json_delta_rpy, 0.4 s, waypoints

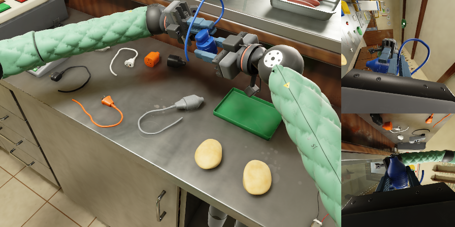R 909 -66 265, 24 93 -26, -95 18 -26, 41. L 933 -57 306, -22 -94 28, -22 32 92, 8. Camera 321 -343 698, 58 38 -72, 55 -84 0

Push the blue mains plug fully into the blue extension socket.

{"right": {"position": {"x": 0.1, "y": -1.0, "z": -0.8}, "rotation": {"roll": 0.0, "pitch": 0.1, "yaw": -0.1}, "grip": 0.29}, "left": {"position": {"x": -0.4, "y": -0.1, "z": -1.9}, "rotation": {"roll": -0.1, "pitch": -0.6, "yaw": 0.0}, "grip": 0.00}}
